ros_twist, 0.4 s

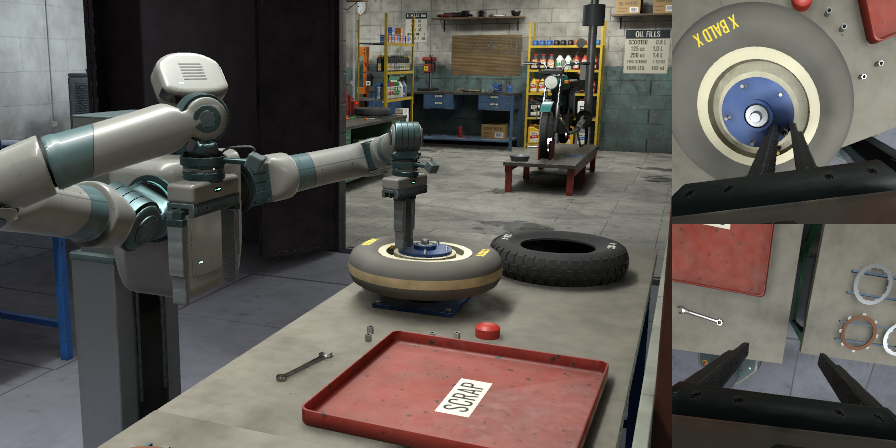R 392 -447 1011, 0 0 -100, 0 -100 0, 128. L 436 359 914, 0 0 -100, -26 -97 0, 22. Base. Camera 1064 -1474 1354, -40 90 -20, 91 40 0

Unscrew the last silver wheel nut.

right_twist: {linear: {x: 0.000, y: 0.000, z: 0.000}, angular: {x: 0.00, y: 0.00, z: 0.00}}
right_gripper: {position: 0.128}
left_twist: {linear: {x: 0.000, y: 0.000, z: -0.001}, angular: {x: 0.00, y: 0.01, z: 0.18}}
left_gripper: {position: 0.000}
cmd_vel: {linear: {x: 0.000, y: 0.000}, angular: {z: 0.000}}
